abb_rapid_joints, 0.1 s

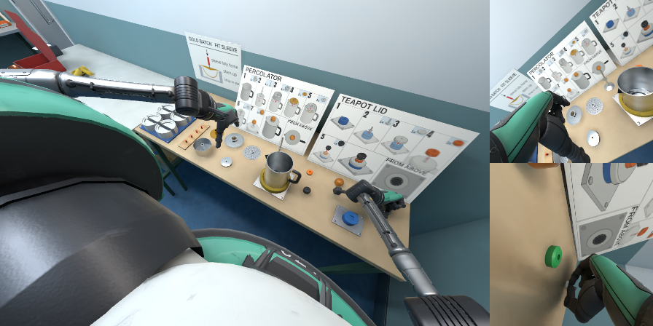R joints 30 16 -45 57 -29 -80 42, 513 -327 811, -22 -74 -63, 96 -29 1, 0, tips 17 37 107, 19 52 109, 7 44 68, -10 41 60, -21 41 54. L joints 15 94 -32 135 45 -51 61, 386 296 1032, 1 0 -100, -100 1 -1, 70, tips 15 12 123, 15 -103 125, 6 -44 74, -10 -40 66, -21 -39 60. Torso joints 385. Base. Head 31 54. Camera 70 38 1433, 49 30 -82, 51 -86 -1
T_ROB_R: MoveAbsJ [30.1,15.8,-44.7,56.9,-29.3,-80.0,41.9], vmax, fine, tool0;
T_ROB_R: g_MoveTo 0.0;
T_ROB_R: Set_thumb [17.3,36.8,106.6];
T_ROB_R: Set_index [19.0,51.7,108.8];
T_ROB_R: Set_middle [6.7,43.8,67.5];
T_ROB_R: Set_ring [-9.8,41.2,60.0];
T_ROB_R: Set_little [-21.0,40.7,54.4];
T_ROB_L: MoveAbsJ [14.5,94.2,-32.2,135.4,45.5,-50.7,61.2], vmax, fine, tool0;
T_ROB_L: g_MoveTo 70.5;
T_ROB_L: Set_thumb [15.0,12.2,123.0];
T_ROB_L: Set_index [15.4,-102.7,124.7];
T_ROB_L: Set_middle [5.7,-43.8,74.4];
T_ROB_L: Set_ring [-9.8,-40.2,66.0];
T_ROB_L: Set_little [-21.5,-38.7,60.0];
Set_torso [385.0];
Set_base [0.0,0.0,0.0];
Set_head [30.8,54.2];

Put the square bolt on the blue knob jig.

T_ROB_R: MoveAbsJ [30.1,15.7,-44.7,56.8,-29.3,-80.1,41.9], vmax, fine, tool0;
T_ROB_R: g_MoveTo 0.2;
T_ROB_R: Set_thumb [18.6,40.6,104.9];
T_ROB_R: Set_index [19.5,48.7,107.2];
T_ROB_R: Set_middle [6.7,43.9,67.7];
T_ROB_R: Set_ring [-9.9,41.1,60.0];
T_ROB_R: Set_little [-20.6,40.7,54.5];
T_ROB_L: g_MoveTo 70.2;
T_ROB_L: Set_thumb [15.0,12.3,123.2];
T_ROB_L: Set_index [15.1,-105.9,123.3];
T_ROB_L: Set_middle [5.7,-43.8,74.3];
T_ROB_L: Set_ring [-9.9,-39.9,66.2];
T_ROB_L: Set_little [-21.4,-38.7,59.6];
